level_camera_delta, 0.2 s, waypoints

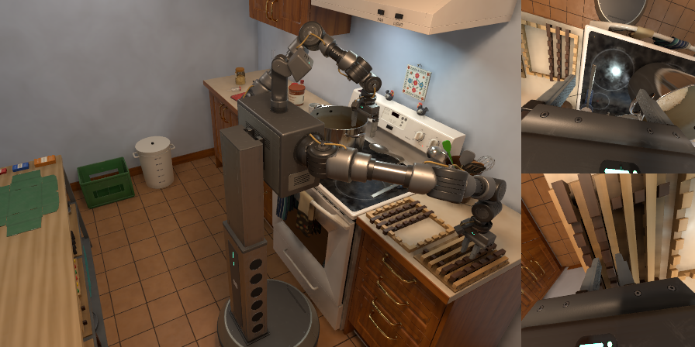R 755 1010 982, 0 100 1, -45 -1 89, 27. L 433 729 1447, 0 100 0, -47 0 88, 110. Base. Camera 2000, -1 55 83, 100 1 0

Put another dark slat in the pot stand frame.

R502506497499500500500 L500500501 B500500500
